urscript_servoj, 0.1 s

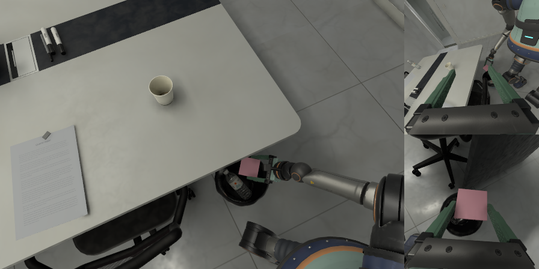R joints -35 16 10 83 -129 14 -49, 248 -393 482, 63 -6 -77, 12 -98 17, 75. L joints 69 36 -39 84 -54 90 -75, 440 79 1079, -25 -88 -41, -85 40 -35, 80. Torso joints 265. Camera 314 -103 1470, 17 -34 -93, -94 -35 -4
servoj([-0.6181, 0.2766, 0.1832, 1.4488, -2.2494, 0.2497, -0.8628]) # right
rq_move(15) # right
servoj([1.2079, 0.6330, -0.6876, 1.4740, -0.9364, 1.5708, -1.3043]) # left
rq_move(0) # left
set_torso([0.265])

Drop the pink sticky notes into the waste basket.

servoj([-0.5505, 0.3801, 0.0754, 1.2857, -2.0974, 0.1348, -0.8885]) # right
rq_move(34) # right
